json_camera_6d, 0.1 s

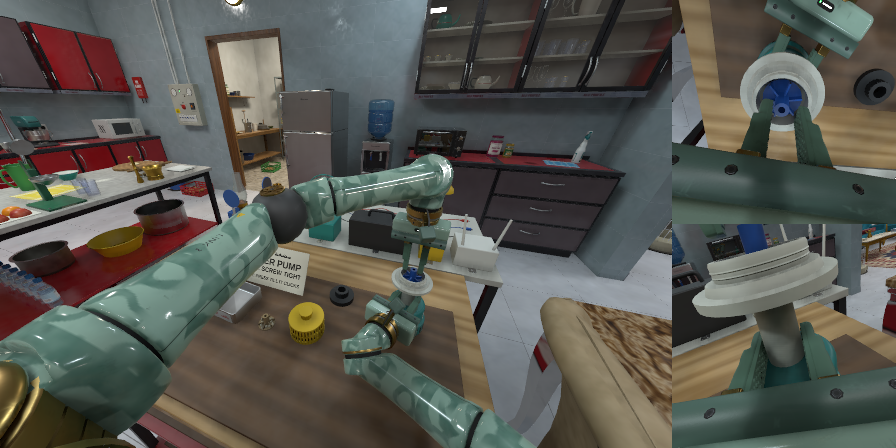R 187 185 575, 65 -31 69, 76 31 -57, 33. L 182 97 527, 1 88 47, -89 -21 41, 24. Base. Head 35 28. Camera 528, 0 -88 -47
{"right": {"position": [0.187, 0.185, 0.575], "rotation": [0.037, -0.901, -0.433, 0.759, 0.308, -0.574], "gripper": 0.033}, "left": {"position": [0.182, 0.097, 0.527], "rotation": [-0.462, 0.418, -0.782, -0.887, -0.207, 0.413], "gripper": 0.024}, "base": [0.000, 0.000, 0.000], "head": [0.602, 0.489]}

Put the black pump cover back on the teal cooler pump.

{"right": {"position": [0.188, 0.189, 0.577], "rotation": [0.044, -0.904, -0.426, 0.758, 0.307, -0.575], "gripper": 0.023}, "left": {"position": [0.152, 0.076, 0.532], "rotation": [-0.382, 0.435, -0.815, -0.924, -0.170, 0.342], "gripper": 0.024}, "base": [0.000, 0.000, 0.000], "head": [0.601, 0.491]}
